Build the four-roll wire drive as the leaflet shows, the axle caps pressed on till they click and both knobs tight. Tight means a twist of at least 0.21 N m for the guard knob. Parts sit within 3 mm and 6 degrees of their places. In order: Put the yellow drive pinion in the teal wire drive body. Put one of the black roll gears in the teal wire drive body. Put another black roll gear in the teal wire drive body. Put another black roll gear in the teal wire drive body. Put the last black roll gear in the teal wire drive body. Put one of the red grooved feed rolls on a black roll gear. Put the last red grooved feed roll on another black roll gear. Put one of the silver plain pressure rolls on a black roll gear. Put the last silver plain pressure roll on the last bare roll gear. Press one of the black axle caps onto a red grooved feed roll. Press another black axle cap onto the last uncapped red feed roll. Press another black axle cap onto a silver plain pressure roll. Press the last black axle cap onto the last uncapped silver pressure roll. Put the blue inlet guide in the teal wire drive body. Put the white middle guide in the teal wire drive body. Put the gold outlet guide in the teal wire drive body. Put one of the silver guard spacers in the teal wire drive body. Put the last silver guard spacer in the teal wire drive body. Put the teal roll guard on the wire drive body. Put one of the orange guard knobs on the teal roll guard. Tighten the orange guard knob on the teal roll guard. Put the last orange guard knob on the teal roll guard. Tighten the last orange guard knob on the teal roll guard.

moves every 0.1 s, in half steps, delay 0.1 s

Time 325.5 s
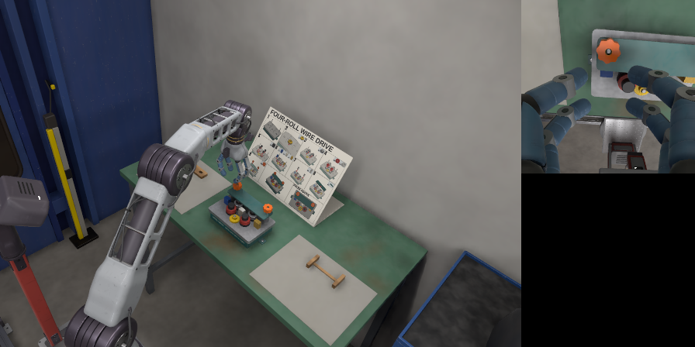C540 R499738530501600500578499438038t518473646i518527647m482527646r482473647e458667445

R474416474
R476434478
R482454484
R489470488
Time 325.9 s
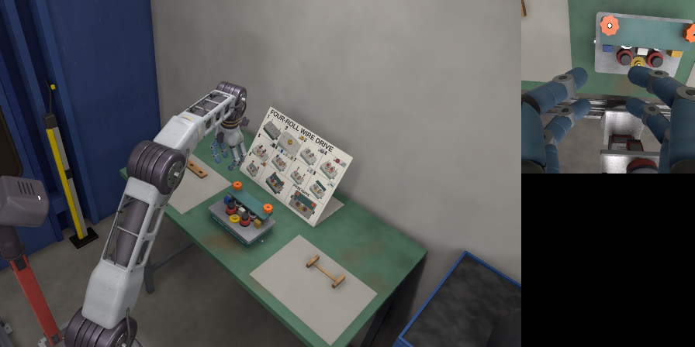C540 R494721525501600500578499437038t518473646i518527647m482527646r482473647e454661439

R496486495
hold
R500500500
hold
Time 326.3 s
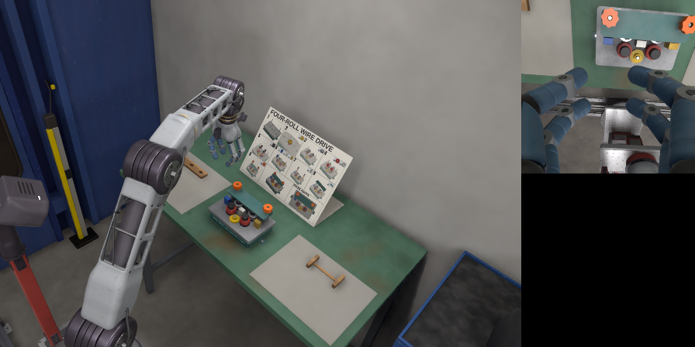C540 R492717523501600500578499437038t518473646i518527647m482527646r482473647e453659437

hold
hold
hold
hold
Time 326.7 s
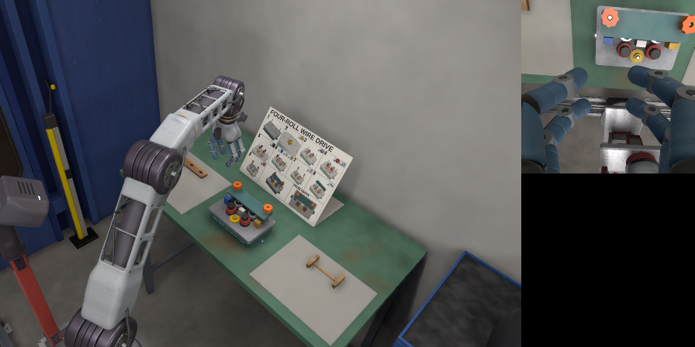C540 R492717523501600500578499437038t518473646i518527647m482527646r482473647e453659437

hold
hold
